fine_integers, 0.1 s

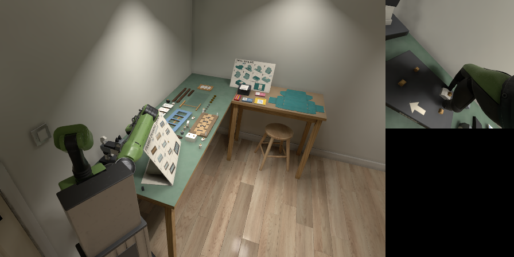R 572 -493 35, 13 -25 -96, 91 42 1, 15, tips 15 25 124, 15 67 126, 7 44 67, -10 42 60. Base. Camera -728 142 1072, 60 -57 -57, -68 -73 2
57172,-49333,3538,15617,24257,-2111,1541,1482,2487,12425,1532,6656,12572,656,4399,6710,-1006,4183,5976,0,0,0

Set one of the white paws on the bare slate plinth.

57158,-49344,3525,15625,24252,-2126,2430,1489,1971,12424,1448,7315,12469,655,4404,6874,-1009,4112,6418,-3,0,-2
